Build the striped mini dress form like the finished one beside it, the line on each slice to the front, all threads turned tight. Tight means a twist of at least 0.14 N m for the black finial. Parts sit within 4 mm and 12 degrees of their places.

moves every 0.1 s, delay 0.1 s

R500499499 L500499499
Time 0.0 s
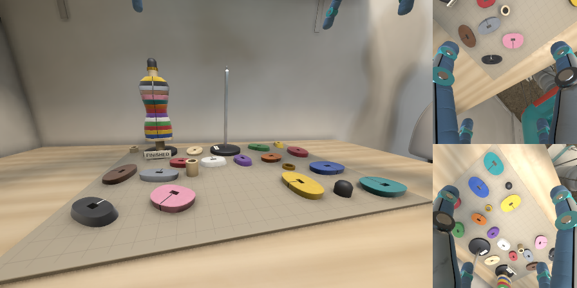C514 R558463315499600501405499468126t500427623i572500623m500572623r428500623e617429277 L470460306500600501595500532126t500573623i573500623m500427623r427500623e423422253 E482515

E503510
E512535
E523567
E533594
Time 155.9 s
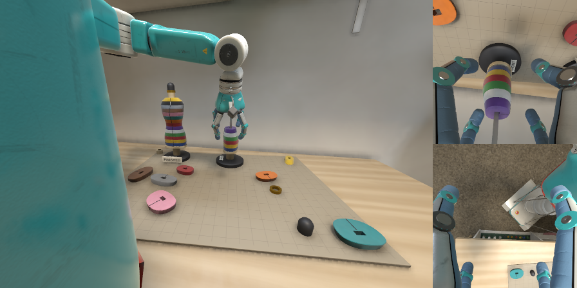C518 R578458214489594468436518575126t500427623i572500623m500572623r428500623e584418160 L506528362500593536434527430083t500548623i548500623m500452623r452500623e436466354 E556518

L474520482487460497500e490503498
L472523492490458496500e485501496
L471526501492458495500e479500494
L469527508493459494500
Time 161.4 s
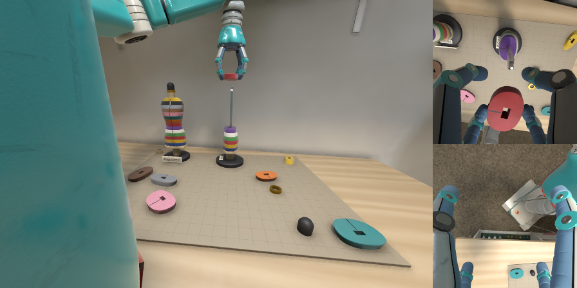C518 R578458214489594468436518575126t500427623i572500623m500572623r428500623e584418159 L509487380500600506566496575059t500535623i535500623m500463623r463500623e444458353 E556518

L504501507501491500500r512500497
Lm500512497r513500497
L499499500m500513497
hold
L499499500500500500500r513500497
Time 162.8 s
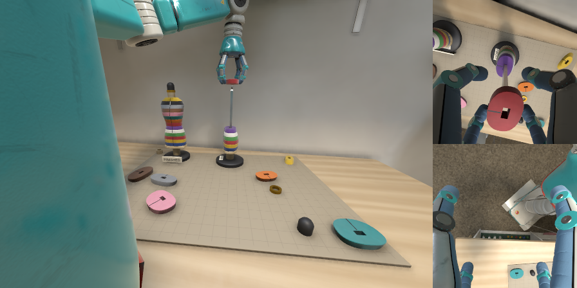C518 R578458214489594468436518575126t500427623i572500623m500572623r428500623e584418159 L510489391499600507560496580059t500535623i535500623m500463623r463500623e450459354 E556518

L499512499m500517496
L499512499
L499508499r516500496
L499503499m500518496r517500496
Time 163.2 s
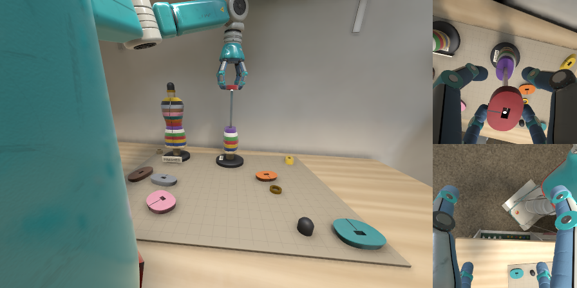C518 R578458214489594468436518575126t500427623i572500623m500572623r428500623e584418159 L510495391499600507561496579059t500535623i535500623m500463623r463500624e449462355 E556518

hold
hold
Lm500519495r517500495
hold
L499498500r518500495
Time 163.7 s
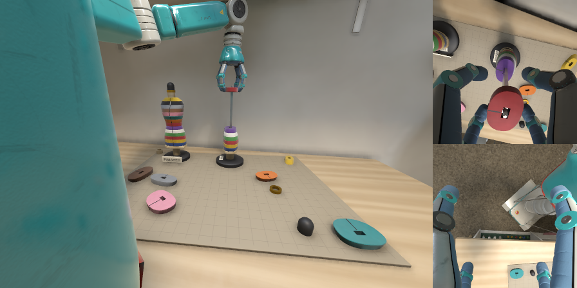C518 R578458214489594468436518575126t500427623i572500623m500572623r428500623e584418159 L510495391499600507561496579059t500535623i535500623m500463623r463500624e449462355 E556518

hold
Lm500520495
Lr518500495
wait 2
L499506500497500499500m500521494
L499514501493500499500r519500494
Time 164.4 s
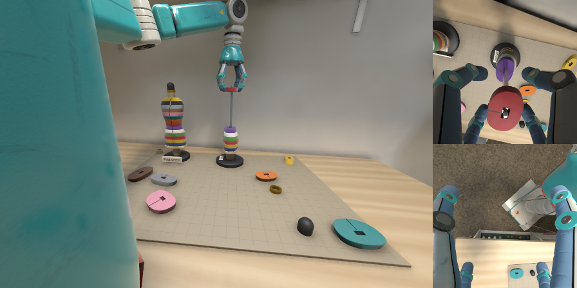C518 R578458214489594468436518575126t500427623i572500623m500572623r428500623e584418159 L510495391499600507561496579059t500535623i535500623m500463623r463500623e449462355 E556518

L499516502488500498500
L499514501484500498500
L499513501482500498500m500522494
L499513502482500497500
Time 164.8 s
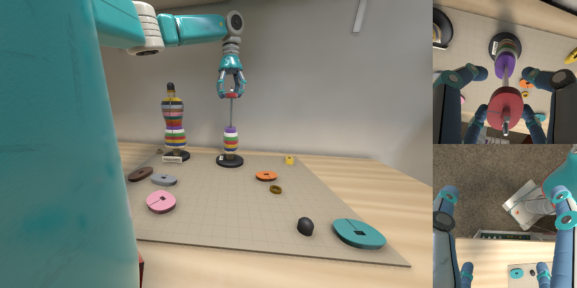C518 R578458214489594468436518575126t500427623i572500623m500572623r428500623e584418160 L509503391502599486561510579059t500535623i535500623m500463623r464500623e454466356 E556518

L499514501482500497500r519500494
L499515500483500498500
L500521500487500499500m500522493r520500494
L499528500493499499500
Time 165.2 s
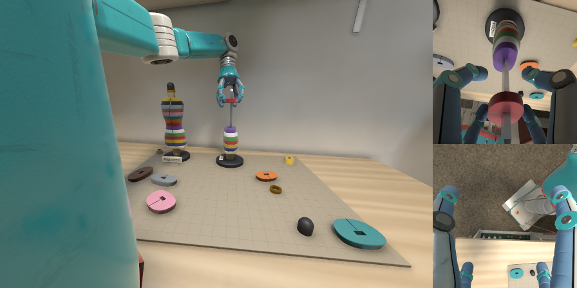C518 R578458214489594468436518575126t500427623i572500623m500572623r428500623e584418159 L510509391505592462562527574058t500535623i535500623m500464623r463500623e461471356 E556518

L499535500499499500500r520500495
L499538500503500500500
L500532500504500500500r521500495
L499522500503500500500
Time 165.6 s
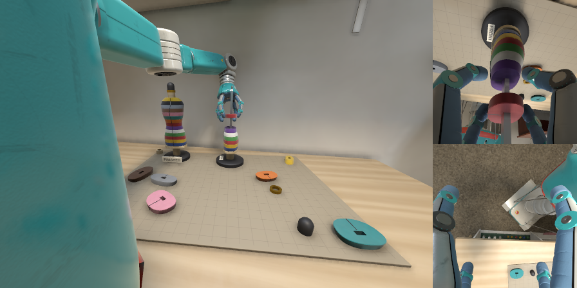C518 R578458214489594468436518575126t500427623i572500623m500572623r428500623e584418159 L510524391506591458561530573057t500535623i535500623m500464623r463500623e462478356 E556518

L499511499502500500500
Lr522500494
L500499500
hold
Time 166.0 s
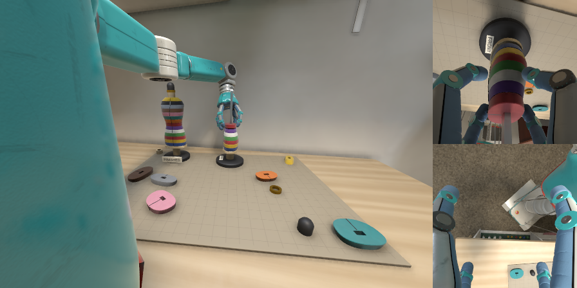C518 R578458214489594468436518575126t500427623i572500623m500572623r428500623e584418159 L509530391506592461561528574057t500535623i535500623m500464623r463500623e460481356 E556518

Lr523500494
Lt500505500i505500500m500517495r519500495
Lt500513500i513500500m500508498r509500498
Lm500505498r507500498
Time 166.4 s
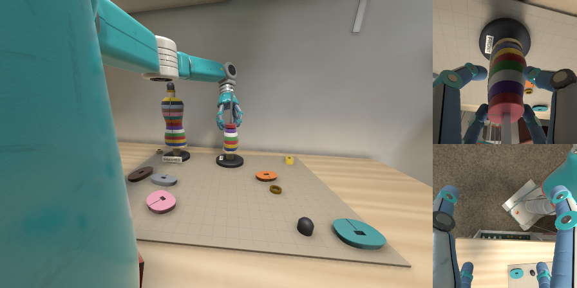C518 R578458214489594468436518575126t500427623i572500623m500572623r428500623e584418160 L510530391506592461561528574060t500538623i537500623m500464623r463500623e460481356 E556518

Lt500508500i509500500m500503498r505500498
Lm500502499r503500499
Lm500500499r501500499
Lm500498500r499500500
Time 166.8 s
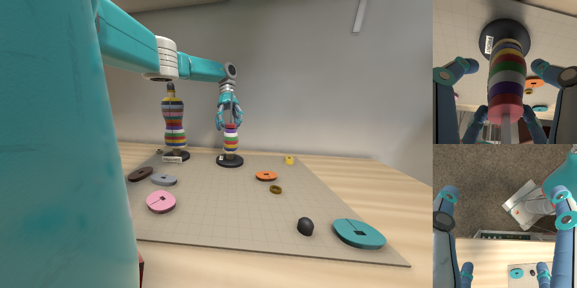C518 R578458214489594468436518575126t500427623i572500623m500572623r428500623e584418159 L510530391506592461561528574073t500548623i548500623m500462622r462500623e460481356 E556518

Lm500497500r497500500
Lm500495501r496500500
Lm500494501r495500500
Lm500494501r493500501
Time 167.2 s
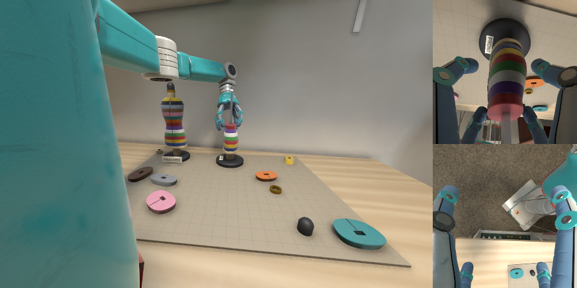C518 R578458214489594468436518575126t500427623i572500623m500572623r428500623e584418159 L510530391506592461561528574077t500548623i548500623m500458623r459500622e460481356 E556518

Lm500495500r494500501
Lr495500500
L499499499
L499497500
L499485502m500499500
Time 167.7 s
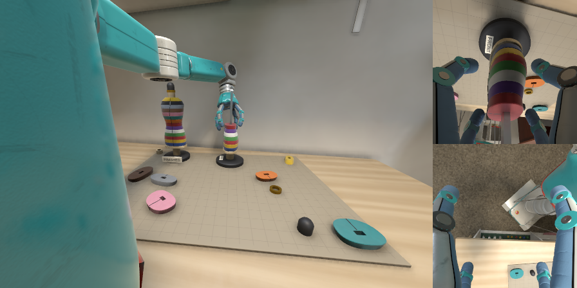C518 R578458214489594468436518575126t500427623i572500623m500572623r428500623e584418159 L509530391506592461561528574082t500548623i548500623m500452623r452500623e460480356 E556518

L499473504
L499469504
L500468500
L501464489501500501500
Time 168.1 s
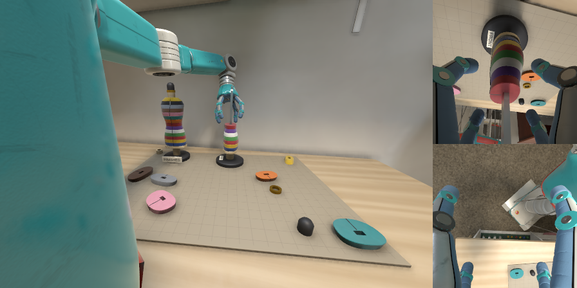C518 R578458214489594468436518575126t500427623i572500623m500572623r428500623e584418160 L509521392506592461561528574083t500548623i548500623m500452623r451500623e462477356 E556518

L502459477502500501500
L503456467502500500500
L504456463502500500500e478478498
L506458461e483476496
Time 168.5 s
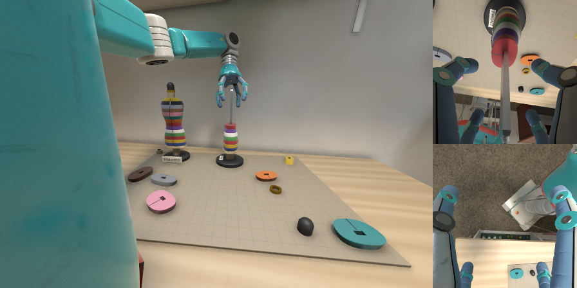C518 R578458214489594468436518575126t500427623i572500623m500572623r428500623e584418160 L511502382505593464561526575083t500548623i548500623m500452623r451500623e453466356 E556518

L507463459501501500500e488479496
L509473455502504500500e492487497
L511485453502506501500
L514503454502509501500
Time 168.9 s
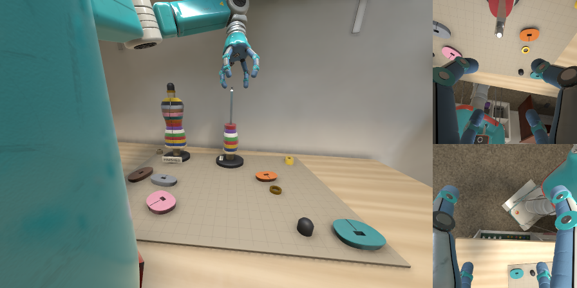C518 R578458214489594468436518575126t500427623i572500623m500572623r428500623e584418160 L514490366504594467563524574083t500548623i548500623m500452623r451500623e449461354 E556518

L517521457502511500500
L517534463501512499500
L516541469501513499500
L516546474502514500500
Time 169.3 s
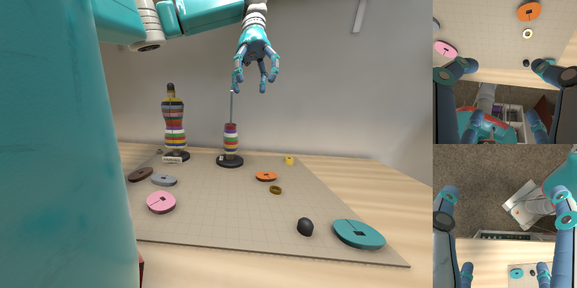C518 R578458214489594468436518575126t500427623i572500623m500572623r428500623e584418159 L522500346498595470575521562083t500548623i548500623m500452623r451500623e454465355 E556518

L516548479502516499500
L518549486503520498500
L520550493505525498500
L522549502506530497500
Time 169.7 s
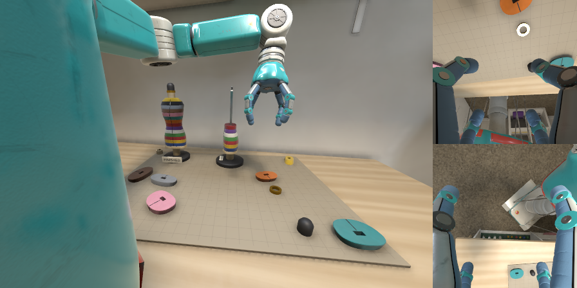C518 R578458214489594468436518575126t500427623i572500623m500572623r428500623e584418159 L530522338491597476590518540083t500548623i548500623m500452623r451500623e465475355 E556518

L522546509507534495500
L520541516507536493500
L518536521507537492500
L516530524506536491500
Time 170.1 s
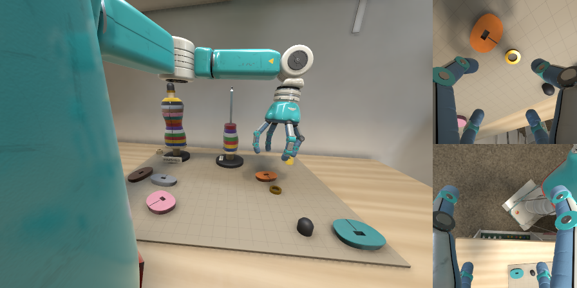C518 R578458214489594468436518575126t500427623i572500623m500572623r428500623e584418159 L539540342489599489599511497083t500548623i548500623m500452623r451500623e472483354 E556518

L514524524504533491500
L509517520503526493500
L505510515502518495500
L502504508501510497500
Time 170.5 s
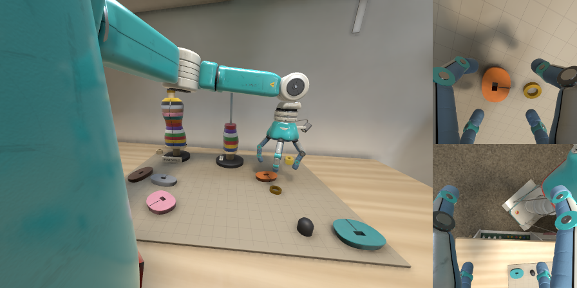C518 R578458214489594468436518575126t500427623i572500623m500572623r428500623e584418159 L545551353497600499588502452083t500548623i548500623m500452623r451500623e475488353 E556518

hold
hold
L500498499
L500500499
L499509499
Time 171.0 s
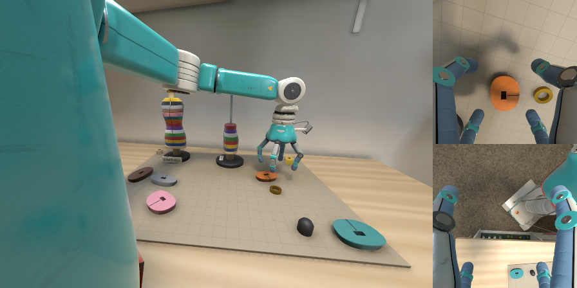C518 R578458214489594468436518575126t500427623i572500623m500572623r428500623e584418159 L546553355500600500583500444083t500548623i548500623m500452623r451500623e474489353 E556518

L498519500500499500500
L498522500
L499519500
L499509500
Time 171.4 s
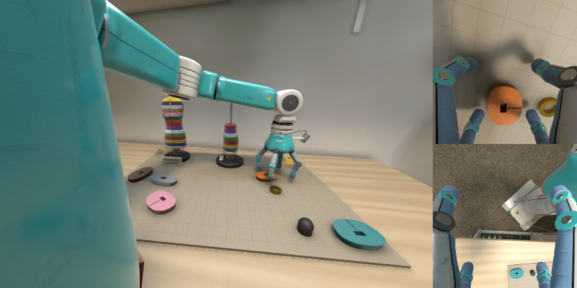C518 R578458214489594468436518575126t500427623i572500623m500572623r428500623e584418159 L546561355500600500583500445083t500548623i548500623m500452623r451500623e475492352 E556518

L499502499
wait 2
Lt500496500i496500500m500504500r505500500
Lt500492500i493500500m500507500r508500500
Lt500494500i492500500m500508500r508500500
